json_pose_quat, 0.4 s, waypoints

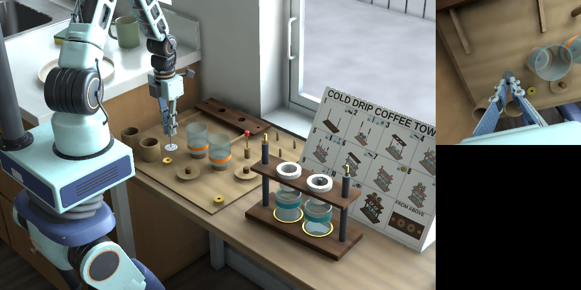R 423 166 819, 0 0 -100, 0 -100 0, 10. Base. Camera -690 -1292 1881, 57 63 -53, 73 -69 -4
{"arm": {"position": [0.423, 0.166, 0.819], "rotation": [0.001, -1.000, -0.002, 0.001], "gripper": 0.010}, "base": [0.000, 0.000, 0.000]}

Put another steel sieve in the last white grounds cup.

{"arm": {"position": [0.431, 0.132, 0.927], "gripper": 0.000}}
